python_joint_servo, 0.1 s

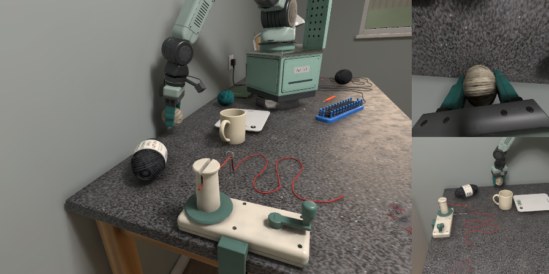R joints -30 59 -14 91 2 26 51, 528 120 810, 15 -15 -98, 50 86 -5, 56. Camera 682 865 1069, -31 -86 -41, -93 37 -5
arm.servo_j([-0.518, 1.038, -0.243, 1.590, 0.039, 0.446, 0.886])
arm.gripper.move(0.056)

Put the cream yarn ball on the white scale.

arm.servo_j([-0.519, 1.030, -0.244, 1.592, 0.039, 0.454, 0.885])
arm.gripper.move(0.050)
